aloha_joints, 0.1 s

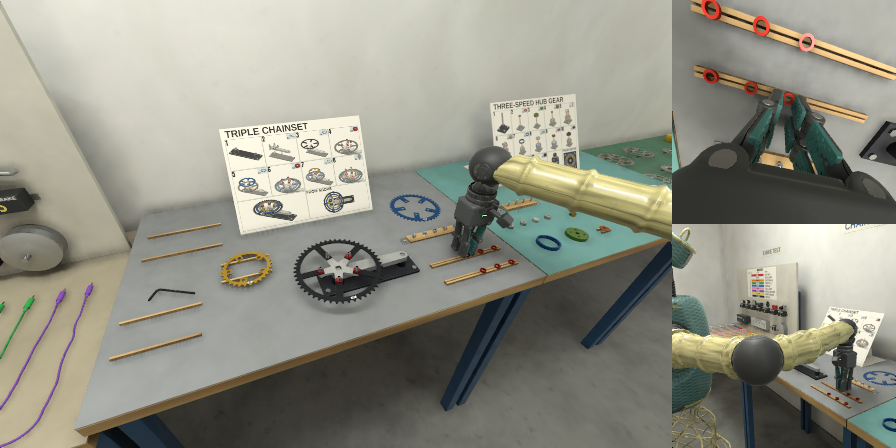R joints 101 55 80 102 -84 -88 25, 749 -300 877, 0 -1 -100, -38 92 -1, 14. Torso joints 519. Base. Camera 138 4 1383, 81 5 -59, 6 -100 0
[1.758, 0.955, 1.402, 1.788, -1.475, -1.537, 0.430, 0.13, 0.519, 0.000, 0.000, 0.000]

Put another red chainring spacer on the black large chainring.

[1.764, 0.954, 1.403, 1.787, -1.470, -1.541, 0.430, 0.09, 0.520, 0.000, 0.000, 0.000]
